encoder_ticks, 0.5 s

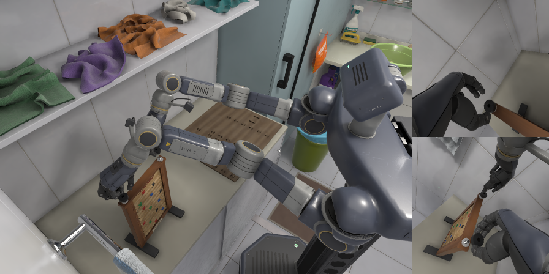R joints 12 94 -56 46 87 -85 -30, 631 -29 1171, 0 0 -100, 44 90 0, 22, tips 15 28 124, 24 65 125, 6 65 125, -10 43 56, -22 42 51. L joints -32 95 57 46 -83 -82 21, 690 154 1176, 0 0 -100, -83 -56 0, 38, tips 15 -20 124, 24 -73 125, 6 -73 125, -10 -40 66, -21 -39 60. Torso joints 607. Base. Camera 377 571 1852, 9 -70 -70, -99 -14 0
2179,3117,1416,2576,3033,1081,1712,22,15,28,124,24,65,125,6,65,125,-10,43,56,-22,42,51,1685,3130,2696,2570,1102,1113,2287,38,15,-20,124,24,-73,125,6,-73,125,-10,-40,66,-21,-39,60,607,0,0,2048

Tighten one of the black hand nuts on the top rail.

2195,3089,1412,2626,3023,1092,1735,7,15,43,120,23,59,123,6,58,123,-10,43,56,-22,42,50,1677,3108,2699,2592,1110,1125,2283,30,15,-27,124,23,-70,125,6,-69,125,-10,-40,65,-21,-39,59,608,0,0,2048
